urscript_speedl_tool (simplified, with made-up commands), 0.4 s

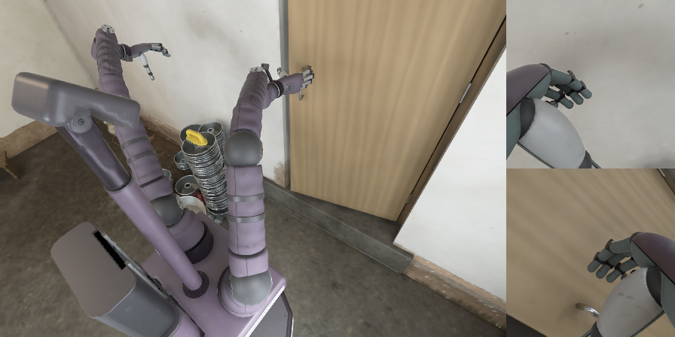R 103 541 1030, 16 13 98, 99 0 -16, 98, tips 15 -15 140, 21 99 140, 4 98 141, -12 99 136, -28 102 121. L -500 543 1195, 33 90 30, -53 44 -73, 114, tips 15 24 137, 21 -109 141, 4 -109 140, -13 -110 136, -28 -111 118. Camera 1710, -8 73 68, 99 11 0

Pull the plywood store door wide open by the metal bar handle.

right: speedl(in_tool([-0.092, 0.000, 0.013, 0.00, 0.00, 0.00]), a=5)
right: rq_move(36)
right: set_thumb([0.000, 0.000, 0.000])
right: set_index([0.000, 0.000, 0.000])
right: set_middle([0.000, 0.000, 0.000])
right: set_ring([0.000, 0.000, 0.000])
right: set_little([0.000, 0.000, 0.000])
left: speedl(in_tool([-0.009, 0.041, 0.083, 0.00, 0.00, 0.00]), a=5)
left: rq_move(0)
left: set_thumb([0.000, 0.000, 0.000])
left: set_index([0.000, 0.000, 0.000])
left: set_middle([0.000, 0.000, 0.000])
left: set_ring([0.000, 0.000, 0.000])
left: set_little([0.000, 0.000, 0.000])
